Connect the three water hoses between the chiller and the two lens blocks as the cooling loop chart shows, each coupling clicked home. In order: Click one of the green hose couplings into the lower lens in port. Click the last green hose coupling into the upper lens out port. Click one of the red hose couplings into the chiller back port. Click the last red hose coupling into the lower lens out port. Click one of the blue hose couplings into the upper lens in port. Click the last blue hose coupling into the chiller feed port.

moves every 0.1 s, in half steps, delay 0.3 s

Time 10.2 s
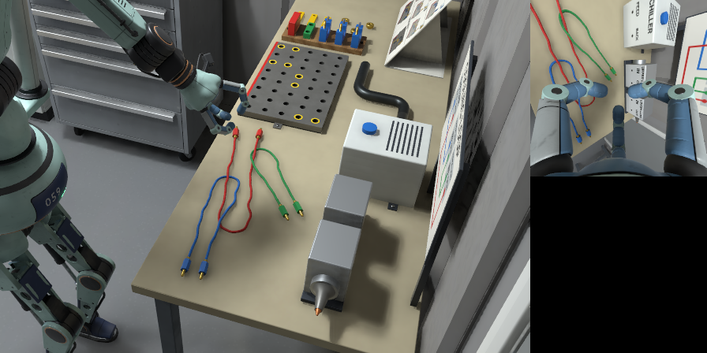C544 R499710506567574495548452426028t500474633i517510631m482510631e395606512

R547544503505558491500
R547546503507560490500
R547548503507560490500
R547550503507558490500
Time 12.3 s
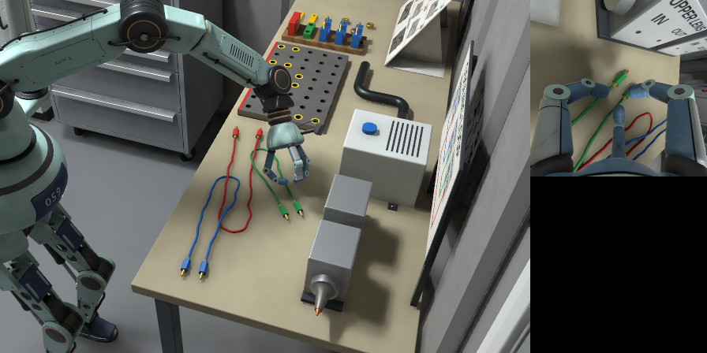C544 R532752504524571434431465437029t500477633i519511633m481512632e446659530

R516498471510500469500
R515498473513500466500
R513502471513500466500
R512510473511500471500
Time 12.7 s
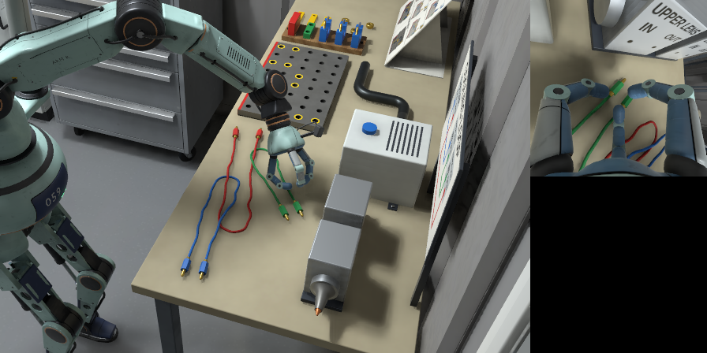C544 R535751499536570438426481435029t500477633i519511633m481512632e444655526

R512520476509500479500
R508524486
R503522494501500496500
R496514496
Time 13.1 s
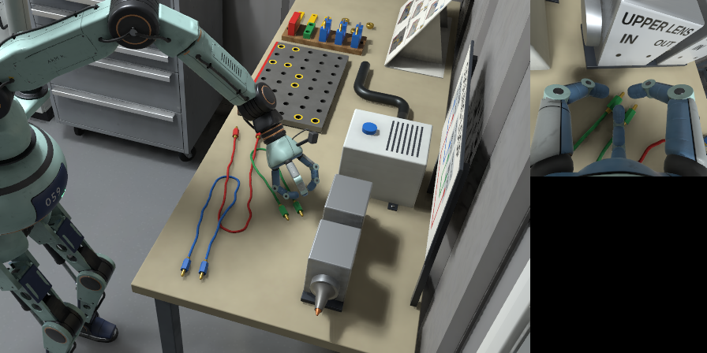C544 R538753494550566443424501435029t500477633i519511633m481512632e443652522

R489504495
R481500493499500504500
R480502492497500509500
R483506495492500517500
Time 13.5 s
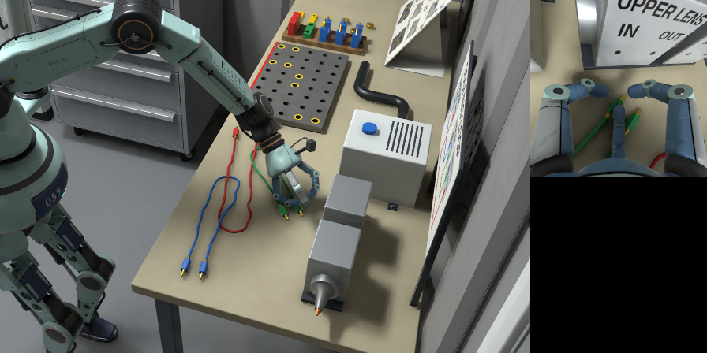C544 R538756492552565444424505435029t500477633i519511633m481512632e445654521

R487508496489500526500
R497510503490500531500
R506512508487500534500
R509510511487500534500
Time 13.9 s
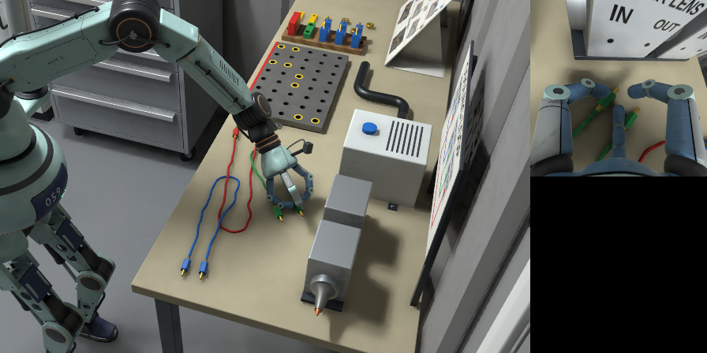C544 R534757491546567442424495435029t500477633i519511633m481512632e444653521

R507508510488500533500
R504506507493500521500
R502504504
hold
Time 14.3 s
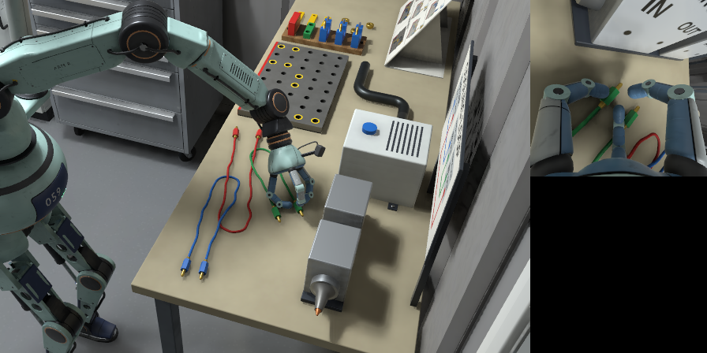C544 R535759492528571436429471436029t500477633i519511633m481512632e447661523

hold
hold
R501504501
R502508504t500506500i496497500m504497500
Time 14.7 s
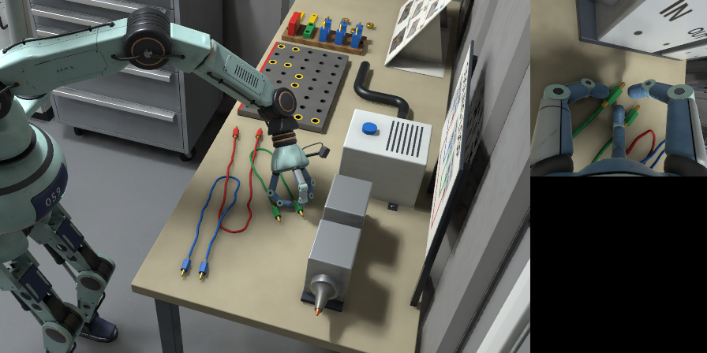C544 R535760493524572434431465437029t500477633i519511633m481512632e449666525

R502508504
Ri496497500
R500502500t500504500i495498500m504498500
R500502500t500504500i495498500m504498500
R500504500t500501500i495498500m502499500
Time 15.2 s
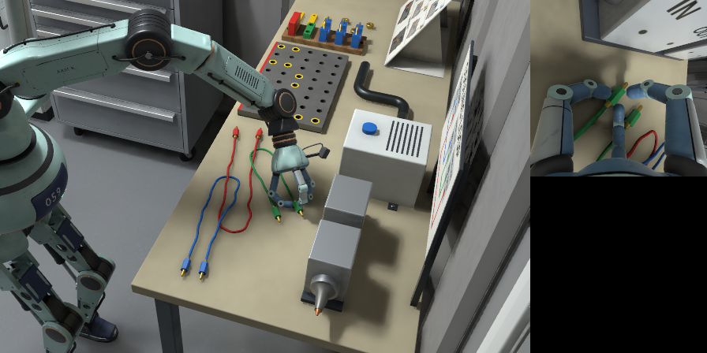C544 R535761494524571434431465437021t500482633i516509633m484509632e449667525

Rt500498500i496497500m499500500
Rt500498499i496497500
Ri496497500
Ri495497500
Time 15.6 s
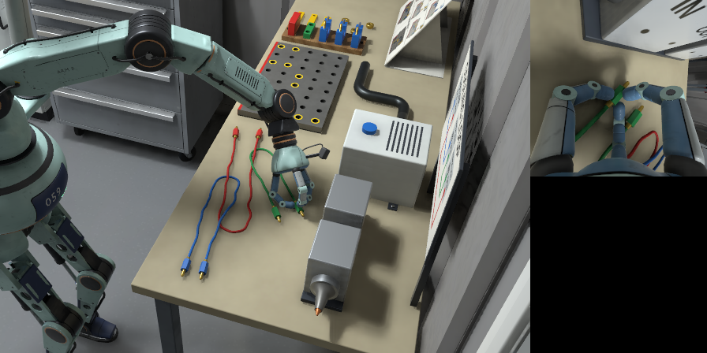C544 R535762494524571434431465437015t500484633i512507633m486509633e449668525

Rt500501500i499500499m500499500
Rt500503499i497498497m503497498
Rt500504498i496498496m505497497
hold
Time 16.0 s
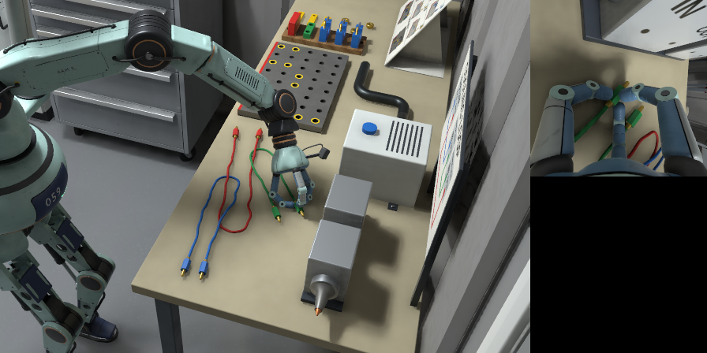C544 R535762494524571434431465437013t500482632i508505633m485509633e449668525

Rt500504498i496498498m506496497
R499500499m506496496
R498488496499498499500
R498474493496496499500i498499500m505496497
R495462490490488496500t500503498i499500500m504496497
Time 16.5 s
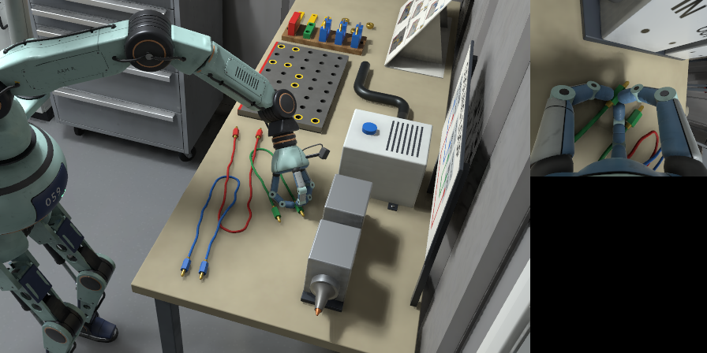C544 R535762494524572434431465437011t500484633i506504631m486509633e449667525

R493454487487480493500
R488452483489472495500
R487452476491466497500i500500501
R485460472491464497500
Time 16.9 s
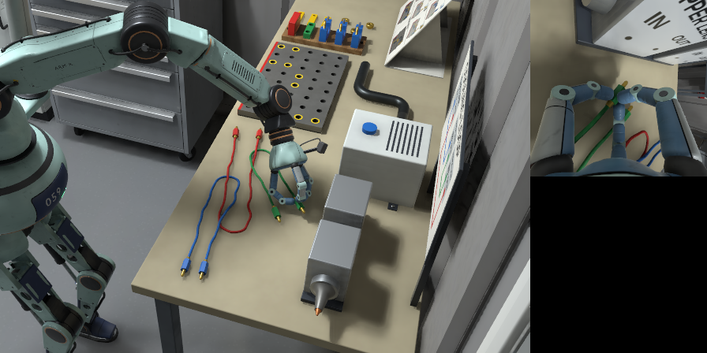C544 R534756492530568433434463434010t500484633i506503631m486509633e447662525

R484468468491464495500
R481476462493464493500
R478480460496464493500
R476488453497464494500
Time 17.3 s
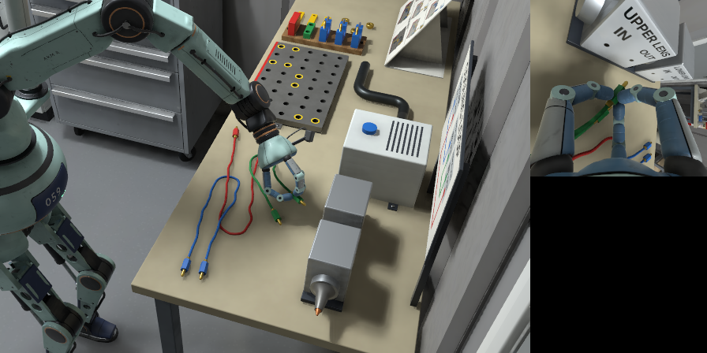C544 R532746487549561438451460422010t500483633i506503632m486508633e441648520

R475494446500462497500
R474502440503462500500t500504497m505496496
R474508434504462501500t500505496i499499499m506496495
R482516425503464508500t500504497i500499500
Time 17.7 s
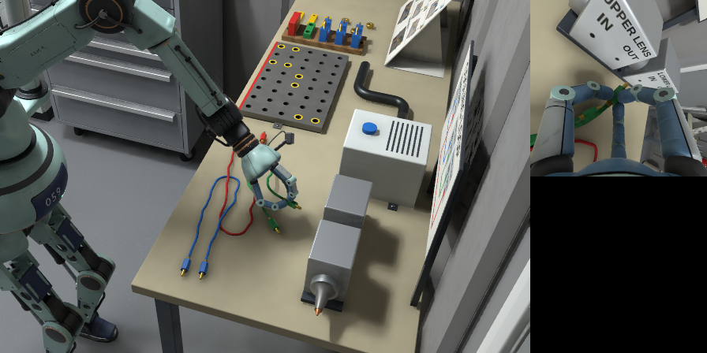C544 R527742476568557454475460412011t500483633i506504632m486508633e433636508

R497524425502468513500t500505497i499499500
R518528446500480508500
R533526471499488504500i499499500
R532516489t500504498i500499500m505497497
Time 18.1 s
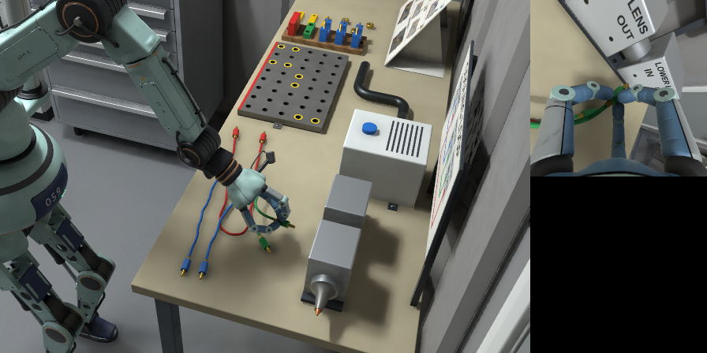C544 R524746462575561474500461408011t500483633i506504632m486508633e430635494

R524504495
R513500498t500504497m505497496
R506500500
R503500500
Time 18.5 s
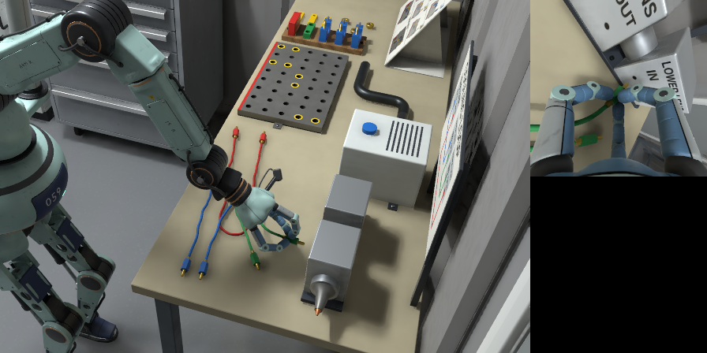C544 R529749458574563478505461408011t500484633i507504632m486508633e433640490

hold
hold
hold
hold
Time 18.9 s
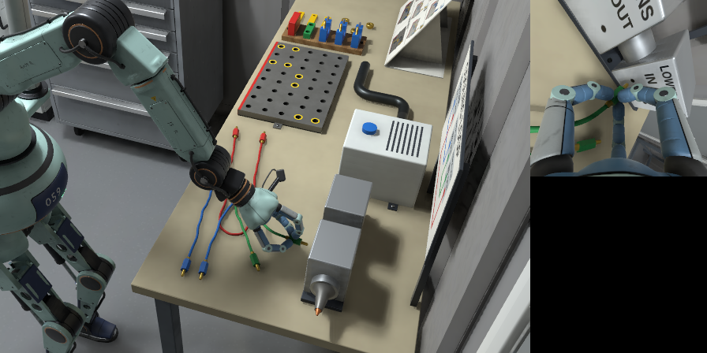C544 R531749458575563478505461408011t500484633i507503632m486508632e433641490

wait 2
R506500494501494501500
R508500488502488504500
R509500484503484506500
R508500483503486506500i499500500
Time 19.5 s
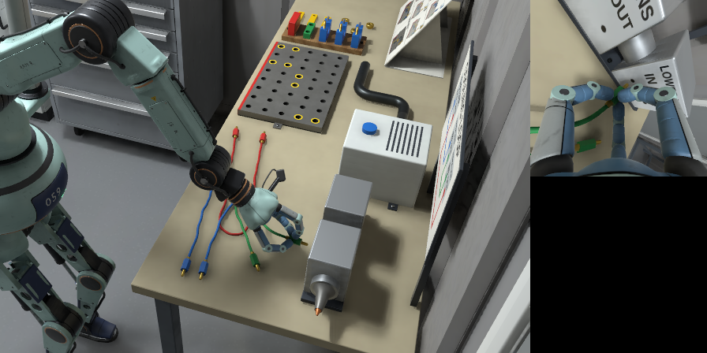C544 R531749458575563478505461408011t500484633i507503632m486508632e433641490

R507500487500492503500
R506500494
R508500500
R510500498
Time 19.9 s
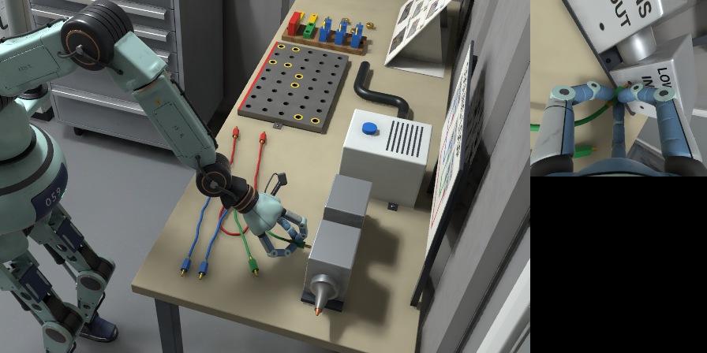C544 R533750455574566487516463409011t500484633i507503632m486508632e433643486

R506500500497498492500
R501500501495498482500
R500500500492500476500
R499500499492502476500
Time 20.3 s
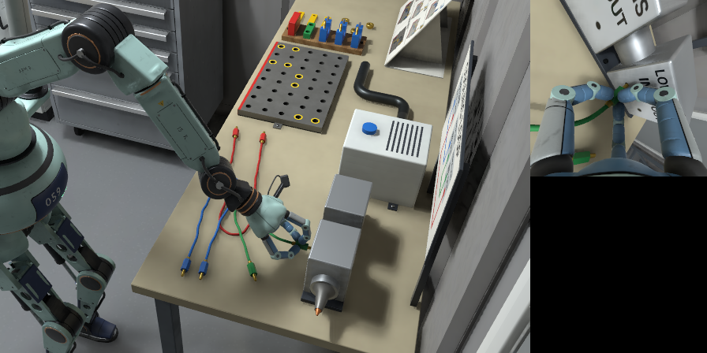C544 R535750454575565487517462409011t500484633i507503632m486508632e434644486

R499500499495500485500t500503498i497499497m504497497
R501500499498500493500t500502499i499500498m503497498
hold
Rt500503498i499500499m504497498
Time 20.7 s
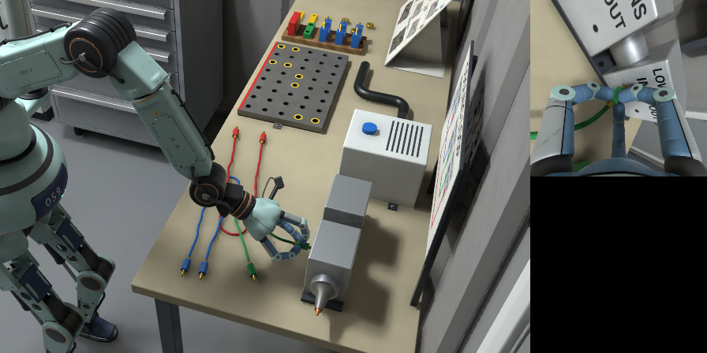C544 R534749454584552484510456411011t500484632i506503632m486509632e435647485

Rt500504498
Ri498499499m505496497
Rt500506496i497498498m507495496
Rt500510494i492495494m512492492
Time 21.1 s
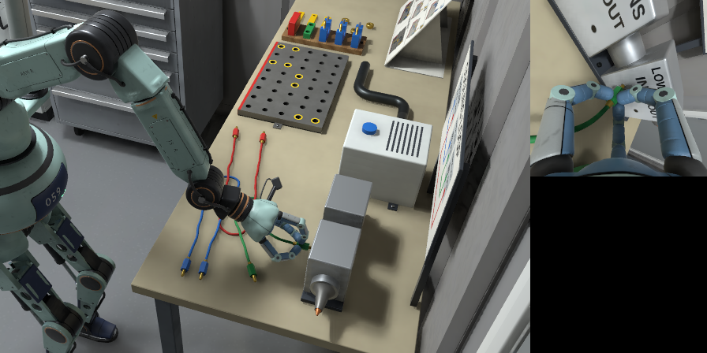C544 R535749454585550484509455411010t500483633i505503630m486508632e435647485

R503498500t500514491i488493490m516490487
R506498497t500514490m517490486
R510498495
R513500495i491494492m518490485
R515500495i492495493
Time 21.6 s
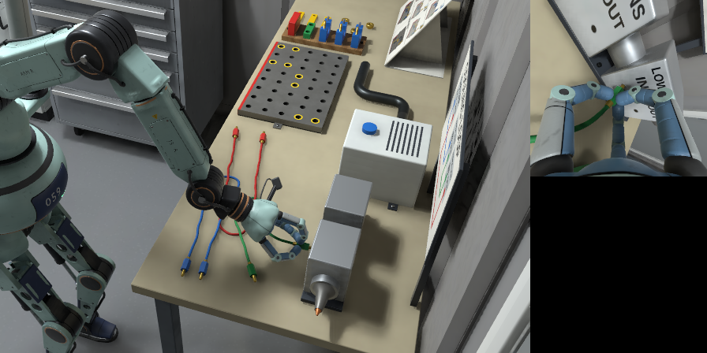C544 R535749454585550484509455411009t500483633i503502629m485508633e435647485

R514498497i493496495m519491485
hold
Ri494497497
hold
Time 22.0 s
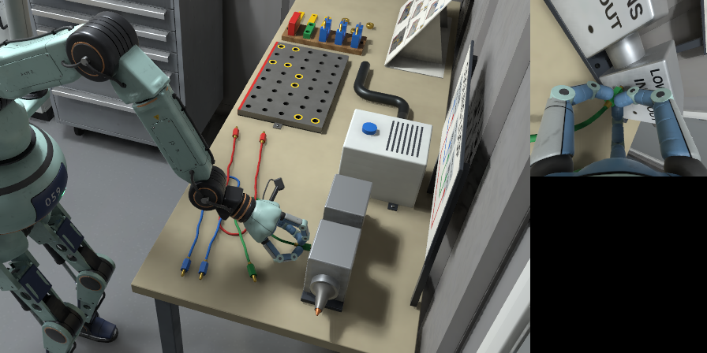C544 R536749453585551484510455411008t500483633i502501627m484507633e436648485

hold
Rt500508494i497498499m510495493
Rt500499500i499500500m501500500
R504498498t500498500i502501500m498501500
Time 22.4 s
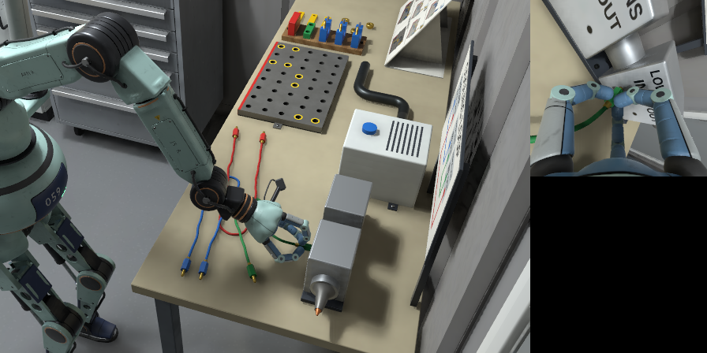C544 R536749453585551484510455411008t500483633i501501627m485507633e436648485

R501500499500500497500t500496500i504503500m496502500
R494506503500504494500
R486510506500508492500m500501500
R483510506500508492500t500499500m501500500
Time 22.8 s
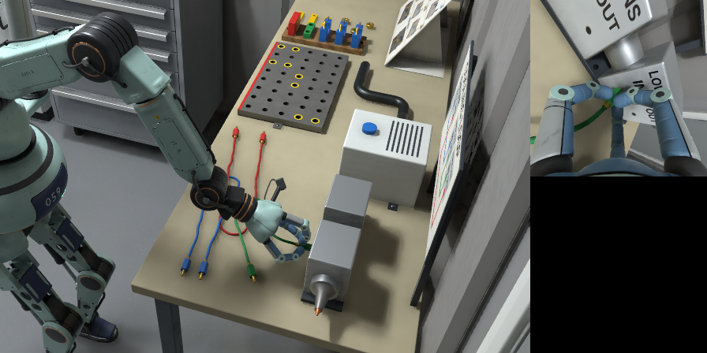C544 R537749453585550484509455411009t500481633i502501626m484507633e436648485

R485510505500510492500t500508499i502501506m506499500
R485512505498510490500i506503506
R486512506498510490500m505498500
R494510503t500505500m505498500
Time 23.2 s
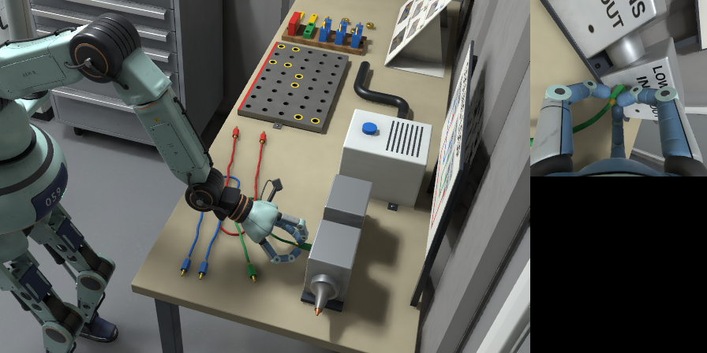C544 R534750454587545479502455411015t500479633i505503627m482508633e437649486

Rt500505500m505498500
Rt500505500m505497500
R504502498t500500499m505497500
Rt500499499m505497499
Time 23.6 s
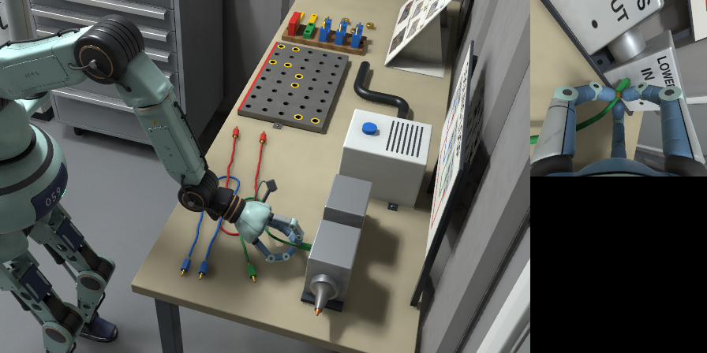C544 R532752455588540474495454411011t500487633i512507633m488507633e438650487

Rt500503498i496497497m504497496
Rt500505498i494497497m505497496
hold
Ri495497497
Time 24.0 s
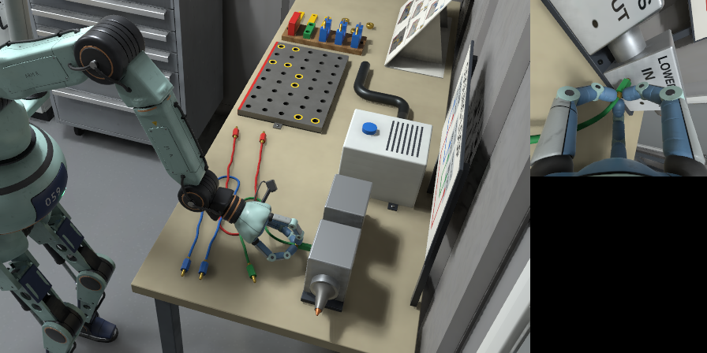C544 R532752455588540474495454411008t500488633i512507633m491505634e438650487

R504496496m505497496
R506492494
R508492494
R514494494
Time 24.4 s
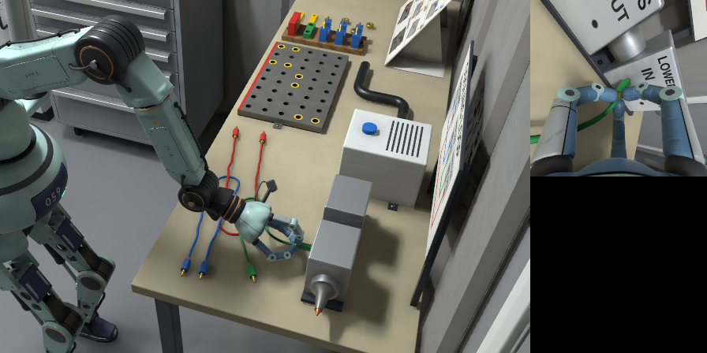C544 R532752455588541474495454411007t500489632i512507633m491505633e438650487

R517496494t500504498i495497497
R520498494t500505498i494497497m506496496
R524498492m507496496
R528500491t500506498i494496497m508496496
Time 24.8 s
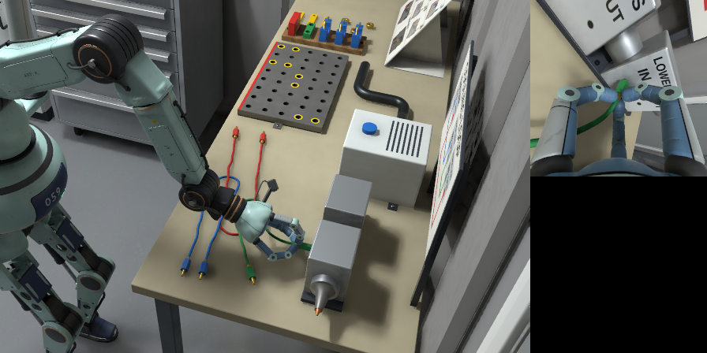C544 R533751454588541474495454411007t500489632i511506631m491505632e437650487

R532500489t500507497i493496496m509495495
R535498489
Rt500508497i492495496m510495495
R525498491t500509497i491495495m511495494
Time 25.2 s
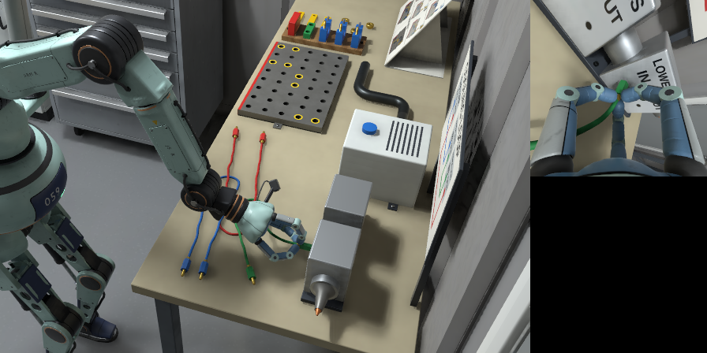C544 R535751454587541474495454411007t500489631i511506630m490505631e438651487

R514498494
R503498497t500510496i490494494m512494493
R496498499
R494498500t500511494i488493492m514493491
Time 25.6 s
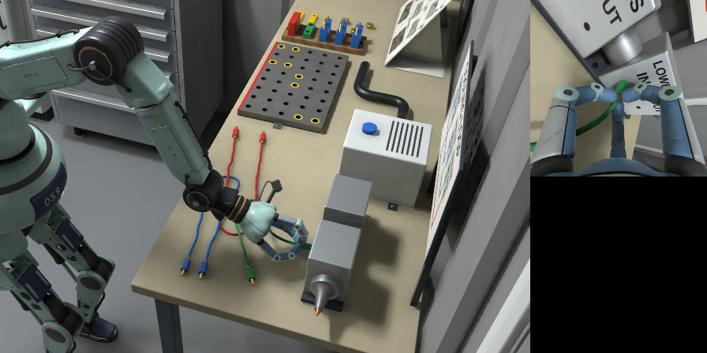C544 R534751454588541474495454411007t500488631i511506631m490504631e438651487

R494500500
Rt500511492i491495493m515492488
Rt500510493i493496495m513493490
Rt500507495i496498498m510495493
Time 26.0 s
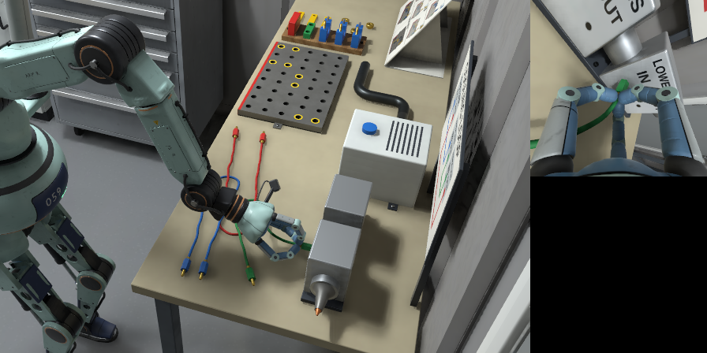C544 R533751454588540474495454411003t500490633i507504629m491505633e438650487

Rt500505497i500500501m506497496
Rt500504497
hold
R501498499t500500498i503502501m502499497
Rt500493500i509505503m495503499
Rt500489500i512507503m490506500
R497498500t500489500i510506502m490506500
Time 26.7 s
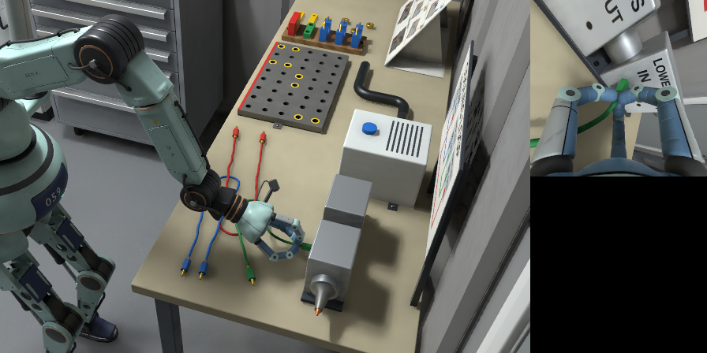C544 R533751454588541474495454411003t500489633i507504629m491505633e438650487

hold
R499500501m497502500
R499500501t500500499
Rt500501500
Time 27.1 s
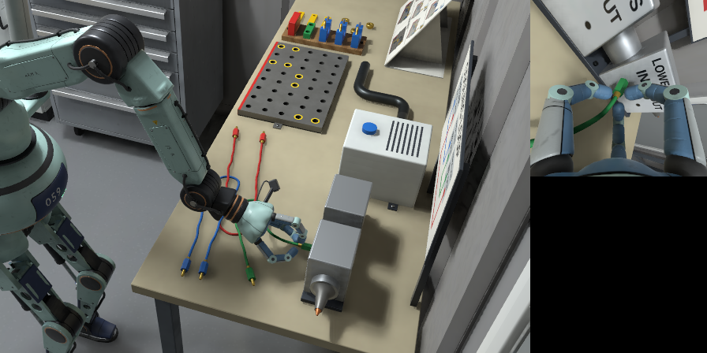C544 R533750454588541474495454411026t500478633i518510632m482510632e437650487

hold
hold
R490488502
R479474505500502500500
R463462507499514501500
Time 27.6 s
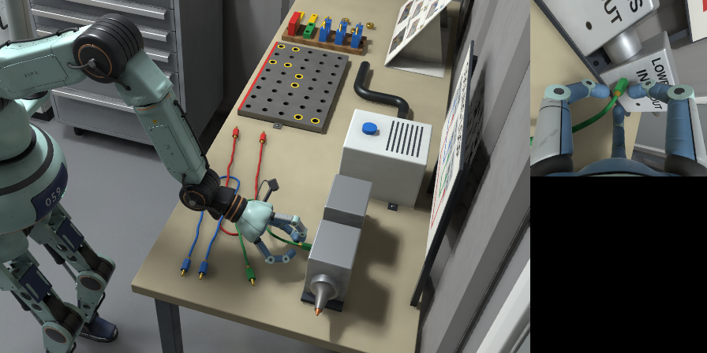C544 R533750454588541474495454411029t500478633i519511632m480511632e437649487

R452458507497530503500
R451466503496546507500
R455478498499556510500
R460488495505562513500
